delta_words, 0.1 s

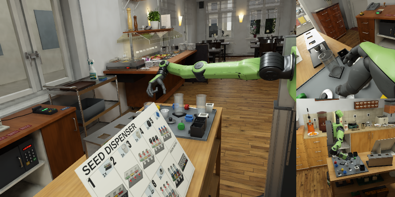R 31 363 1218, 19 68 -71, -98 9 -17, 61, tips 15 8 124, 24 85 125, 7 85 125, -10 40 65. Base. Camera 519, -2 30 95, 100 8 0

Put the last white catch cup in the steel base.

R right 14 down 18 near 10 tipnear 6 ccw 2 tipleft 2 open 1t500500500i500500500m500500500r500500500 B500500500
